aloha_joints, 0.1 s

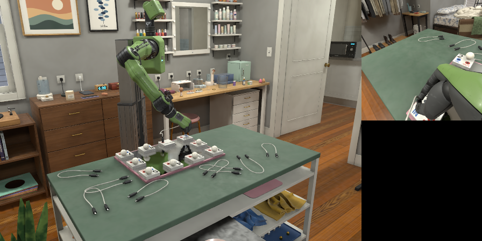R joints -52 91 91 16 126, 372 -437 905, 0 57 -82, 95 -25 -17, 0, tips 13 36 124, 16 59 125, 7 45 64, -10 42 57. Torso joints 776. Base. Camera 681 -1893 1415, -22 93 -29, 98 22 -2
[-0.915, 1.592, 1.592, 0.285, 2.198, 0.00, 0.013, 0.036, 0.124, 0.016, 0.059, 0.125, 0.007, 0.045, 0.064, -0.010, 0.042, 0.057, 0.776, 0.000, 0.000, 0.000]

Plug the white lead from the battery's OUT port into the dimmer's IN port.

[-0.924, 1.603, 1.610, 0.243, 2.224, 0.00, 0.015, 0.042, 0.122, 0.017, 0.052, 0.123, 0.007, 0.045, 0.065, -0.010, 0.042, 0.057, 0.776, 0.000, 0.000, 0.000]
